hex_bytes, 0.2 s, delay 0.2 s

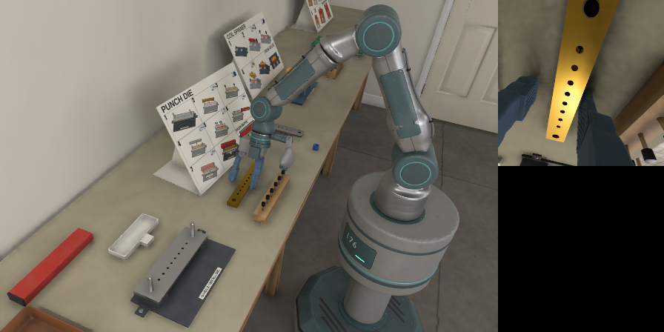R 56 804 981, -12 95 -30, 93 0 -37, 56. Base. Camera 820, 4 60 80, 100 -6 0

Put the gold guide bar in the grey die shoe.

800800800800800800CFF800800800
